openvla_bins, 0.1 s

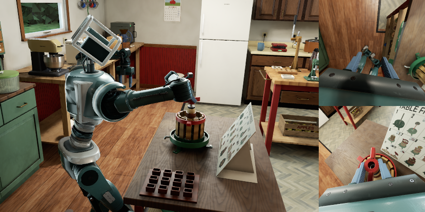R 181 -36 1633, 56 51 65, 60 29 -75, 37. L -221 -137 1903, -2 94 34, 93 14 -33, 58. Base. Camera 799, 2 -94 -34

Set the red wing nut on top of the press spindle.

128 128 128 128 148 135 3 128 128 128 128 128 128 134 128 128 128
